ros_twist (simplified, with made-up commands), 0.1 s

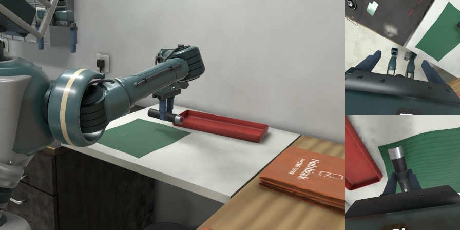R 568 -264 65, 1 -1 -100, -95 30 -1, 30. L 429 83 297, 0 0 -100, 0 -100 0, 110. Base. Camera -761 -656 509, 92 25 -30, 28 -96 5

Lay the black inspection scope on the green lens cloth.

right_twist: {linear: {x: 0.022, y: 0.113, z: -0.090}, angular: {x: 0.00, y: 0.00, z: 0.00}}
right_gripper: {position: 0.020}
left_twist: {linear: {x: 0.000, y: 0.000, z: 0.000}, angular: {x: 0.00, y: 0.00, z: 0.00}}
left_gripper: {position: 0.110}
cmd_vel: {linear: {x: 0.000, y: 0.000}, angular: {z: 0.00}}
